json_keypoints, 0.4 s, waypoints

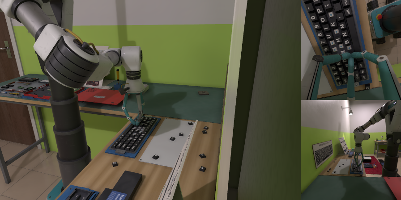R 340 9 25, 1 0 -100, -65 76 0, 0, tips 0 -6 200, 6 4 200, -5 3 200. Base. Camera 628 -825 474, -24 90 -37, 97 25 -3
{"arm": {"points": [339.8, 8.4, 145.3, 347.0, 1.0, 25.3, 333.9, 16.3, 25.3], "thumb": [0.0, -6.2, 200.1], "index": [6.4, 3.6, 199.8], "middle": [-5.0, 3.2, 200.0]}, "base": [0.0, 0.0, 0.000]}

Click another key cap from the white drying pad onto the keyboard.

{"arm": {"points": [339.6, 8.3, 136.0, 357.0, -11.5, 16.0, 322.7, 28.7, 16.0], "thumb": [0.0, 20.0, 188.2], "index": [-24.1, -13.6, 182.8], "middle": [25.9, -15.2, 182.6]}, "base": [-0.1, -0.3, 0.000]}
